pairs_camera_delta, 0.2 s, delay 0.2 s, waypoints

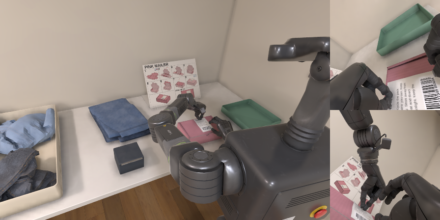R 259 87 1082, -33 -7 94, -19 -97 -14, 24, tips 15 27 125, 24 66 125, 6 66 125, -10 40 66, -21 39 59. L 208 48 1194, 9 75 66, -73 50 -47, 0, tips 15 -42 121, 20 -50 126, 6 -45 63, -10 -43 56, -22 -42 51. Base. Camera 791, 5 -82 -57

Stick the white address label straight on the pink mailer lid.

R: position x=+0 y=+0 z=+1 rotation rx=-0.2 ry=+0.7 rz=-0.1 grip=+1 thumb thumb_x=+0 thumb_y=+0 thumb_z=+0 index index_x=+0 index_y=-1 index_z=+0 middle middle_x=+0 middle_y=+0 middle_z=+0 ring ring_x=+0 ring_y=+0 ring_z=+0 little little_x=+0 little_y=+0 little_z=+0 | L: position x=-1 y=+5 z=+3 rotation rx=-0.1 ry=-0.1 rz=+0.1 thumb thumb_x=+1 thumb_y=-8 thumb_z=-1 index index_x=-1 index_y=+11 index_z=-4 middle middle_x=+0 middle_y=+1 middle_z=+1 ring ring_x=+0 ring_y=+0 ring_z=+0 little little_x=+0 little_y=+0 little_z=+0 | base forward=+0 left=+0 turn_left=+0.0
